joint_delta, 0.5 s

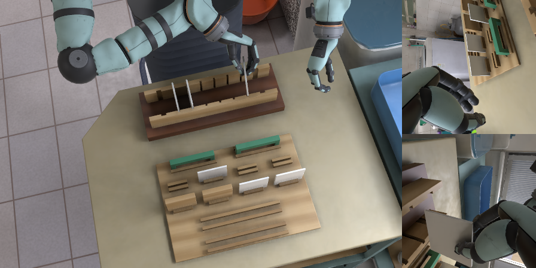R joints 73 27 -83 125 37 -84 42, 374 89 147, 70 -1 -71, 1 100 0, 0, tips 13 33 104, 18 46 105, 3 43 104. L joints 61 86 -70 133 47 -56 41, 464 264 167, 41 34 -85, -64 77 0, 12, tips 13 -27 105, 17 -51 105, 4 -52 105. Torso joints 256. Base. Camera 974 -102 1232, -39 4 -92, 22 97 -5

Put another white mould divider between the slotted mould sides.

R503503493506503511485500t500513495i500495498m501494497 L500500500500500500500501t500500500i500500500m500500500 B500500500
